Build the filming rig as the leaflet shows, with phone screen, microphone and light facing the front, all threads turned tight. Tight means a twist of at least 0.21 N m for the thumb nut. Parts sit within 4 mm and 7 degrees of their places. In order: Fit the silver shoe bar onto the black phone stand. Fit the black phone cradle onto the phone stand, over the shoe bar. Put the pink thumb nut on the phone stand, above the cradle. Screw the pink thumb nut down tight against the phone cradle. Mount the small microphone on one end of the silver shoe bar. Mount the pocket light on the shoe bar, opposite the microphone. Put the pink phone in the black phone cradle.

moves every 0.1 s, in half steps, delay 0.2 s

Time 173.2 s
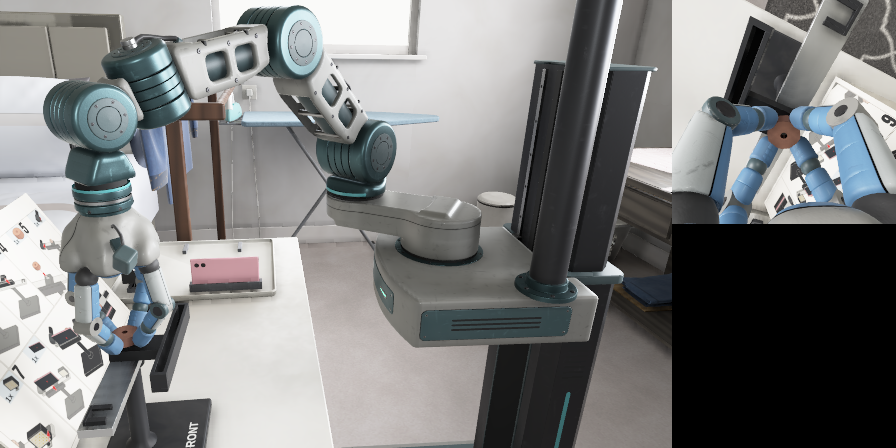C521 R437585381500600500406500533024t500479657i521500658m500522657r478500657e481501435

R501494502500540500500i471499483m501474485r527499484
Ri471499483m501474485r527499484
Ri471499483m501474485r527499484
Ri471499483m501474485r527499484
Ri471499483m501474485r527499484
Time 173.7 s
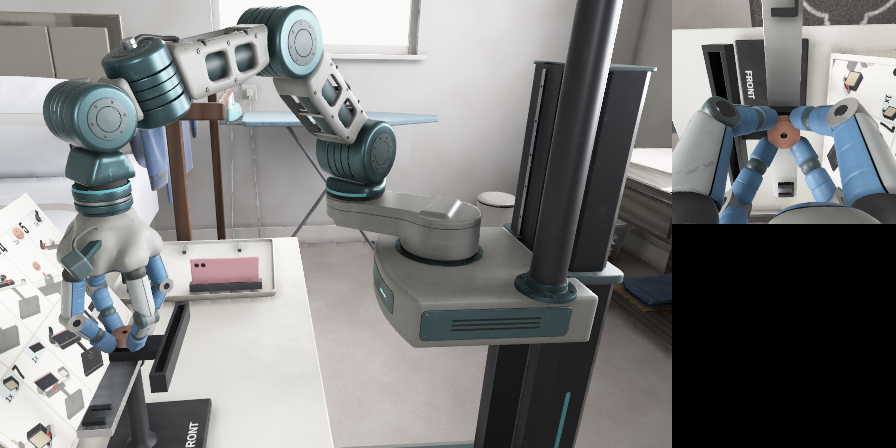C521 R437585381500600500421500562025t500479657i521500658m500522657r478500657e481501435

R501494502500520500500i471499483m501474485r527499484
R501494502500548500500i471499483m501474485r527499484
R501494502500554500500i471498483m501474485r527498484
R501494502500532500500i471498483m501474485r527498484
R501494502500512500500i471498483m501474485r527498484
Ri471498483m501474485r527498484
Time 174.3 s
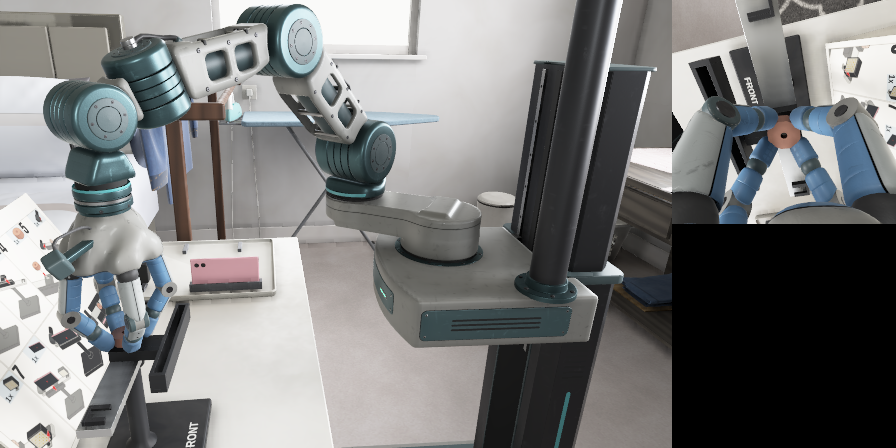C521 R437585381500600500438500578025t500479657i521500658m500522657r478500657e481501435

Ri471498483m501474485r527498484
Rt500514493i478499488m501480489r521499489
Rt500505498i492500497m500493497r507500497
Rt500499500i501500500m500501500r499500500
Rt500497500i503500500m500503500r497500500
Rt500495500i505500500m500505500r495500500
Rt500484500i517500499m500517500r483500500
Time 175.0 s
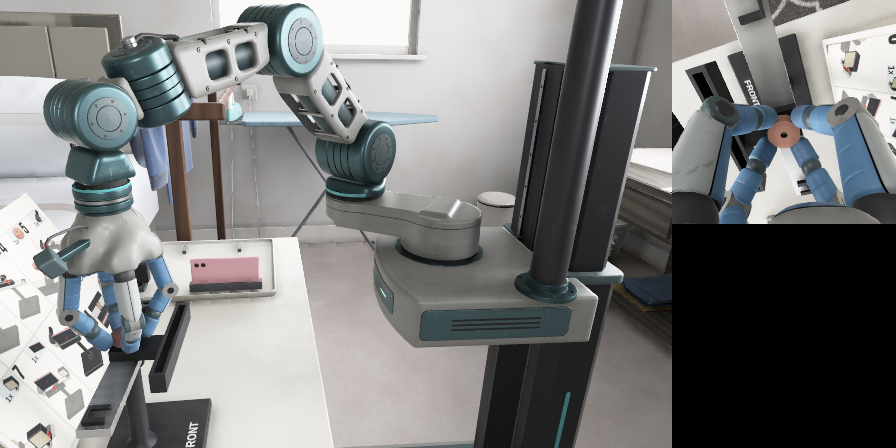C521 R437584381500600500442500581029t500476657i524500658m500524657r476500657e481500435

Rt500484500m500514500r486500500
Rt500490500i511500499
hold
Rm500501500r499500500
hold
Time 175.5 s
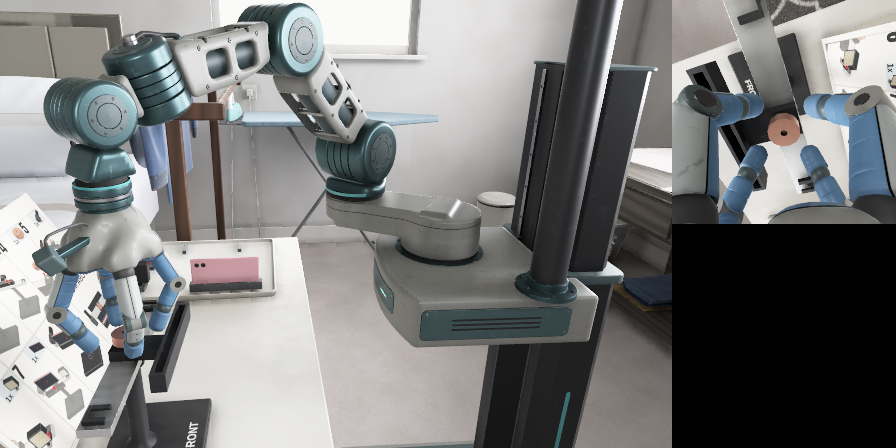C521 R437584381500600500442500582059t500461657i539500657m500539657r461500657e481500436

R500498500
R500496500
R498488501
R495480508
R487472529
R475468555
R465478580500492500500e497494552
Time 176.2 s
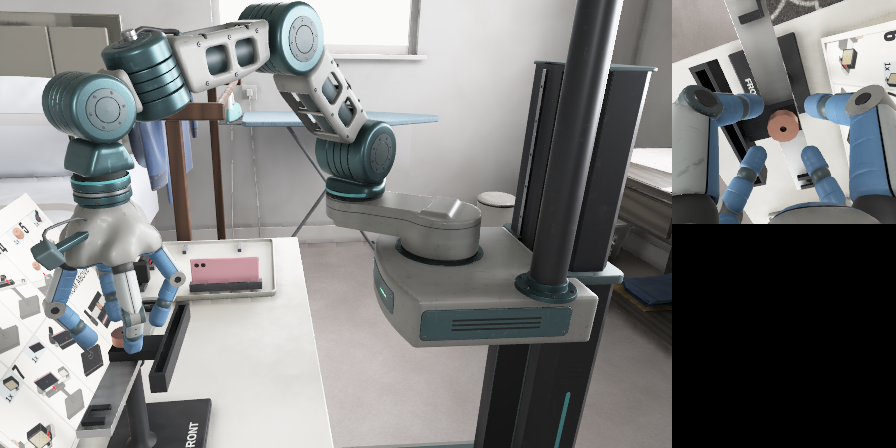C521 R437582382500600500442500582059t500461657i539500657m500539657r461500657e481500436

R460492595500482500500
R458504604500468500500
R458510604500460500500
R458514604500456500500
R461516604500454500500
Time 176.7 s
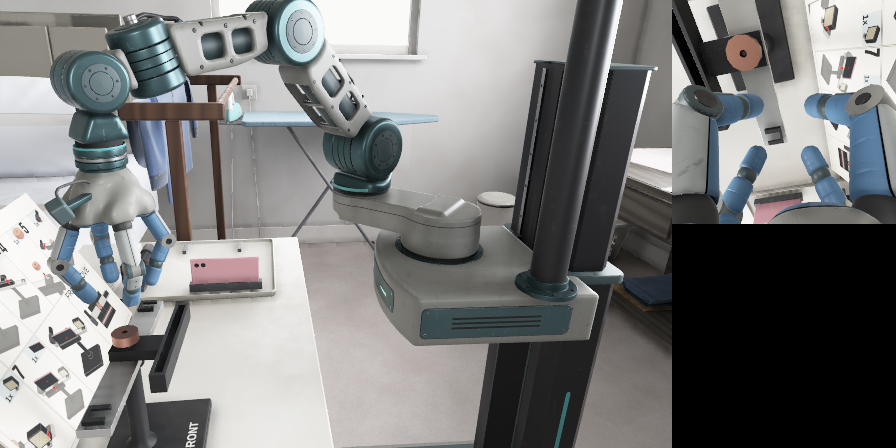C521 R428578402500600500432500574059t500461657i539500657m500539657r461500657e481497449

R461516604500454500500
R463516603502454499500
R464518605503454501500
R464520605501454502500e490516549
R464520605500454500500
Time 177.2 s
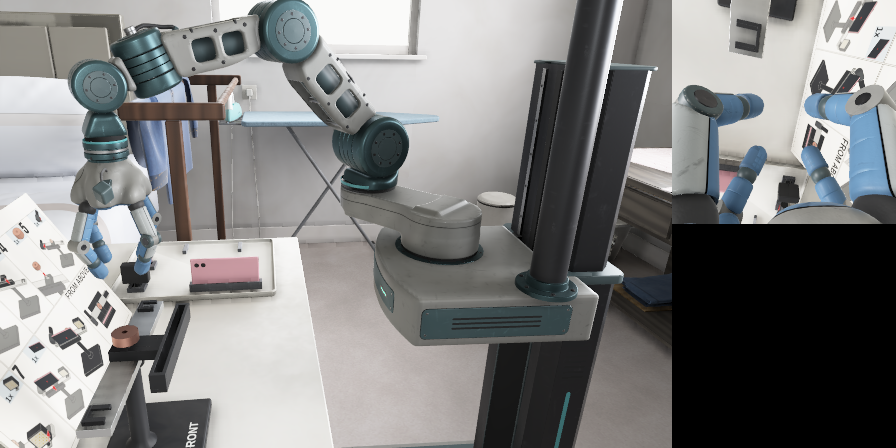C521 R418582429501600500409501541059t500461657i539500657m500539657r461500657e478497462

R466520604500454500500
R465522602501454502500
R466522604501454502500
R467522605500454500500
R467522605500454500500
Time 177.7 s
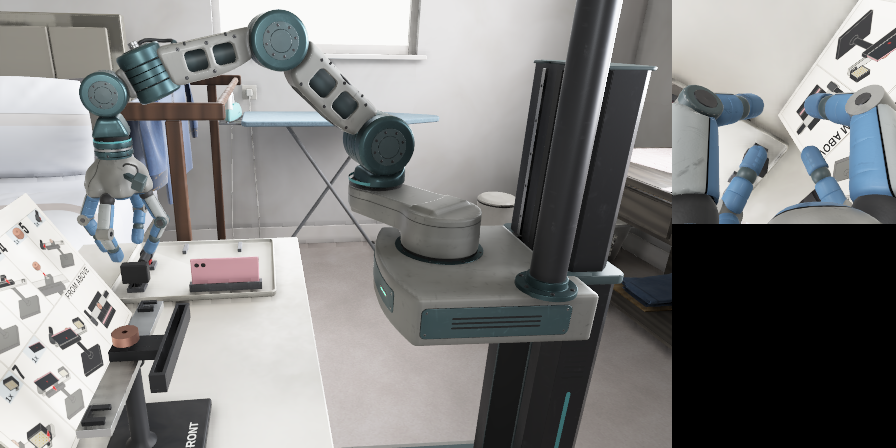C521 R408587456500600500400500500059t500461657i539500657m500539657r461500657e475501475

R468524604501454502500e479532546
R470526603501454502500e479536546
R470528603501454502500e476538545
R469530602501454502500e474542545
R469532602501454502500
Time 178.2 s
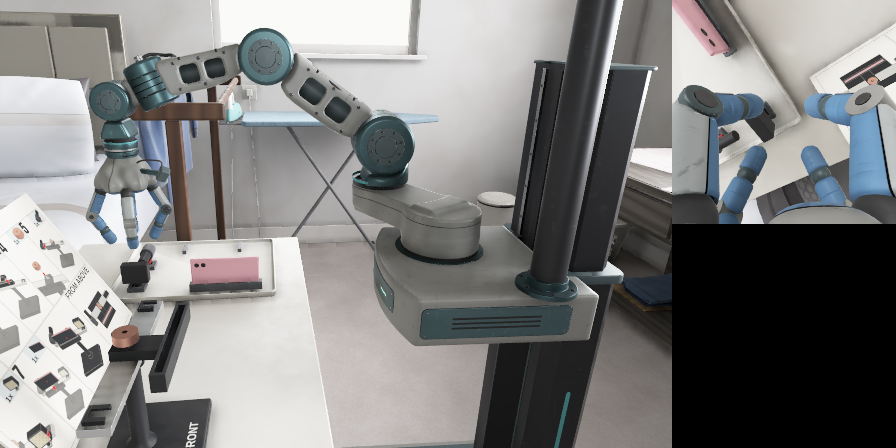C521 R399594486501600500410500456059t500461657i539500657m500539657r461500657e467511489

R472536600501454502500
R473540590501458502500
R476542576503464501500
R483540555503478501500
R490538537501490502500
